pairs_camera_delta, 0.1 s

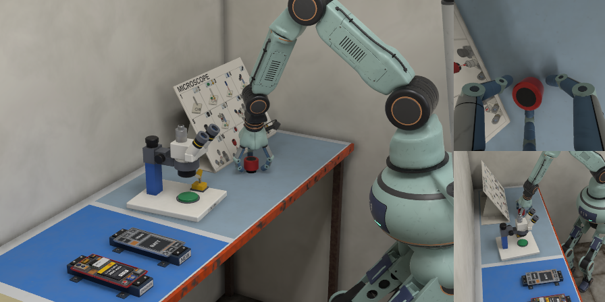R 79 38 2338, -2 76 65, 10 65 -75, 63, tips 0 -39 147, 34 19 146, -34 20 146. Base. Camera 1683, -1 -93 -37

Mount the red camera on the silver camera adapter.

position x=+0 y=+0 z=+0 rotation rx=-0.1 ry=+0.1 rz=+0.1 grip=+1 thumb thumb_x=+0 thumb_y=+0 thumb_z=+0 index index_x=+0 index_y=+0 index_z=+0 middle middle_x=+0 middle_y=+0 middle_z=+0 | base forward=+0 left=+0 turn_left=+0.0
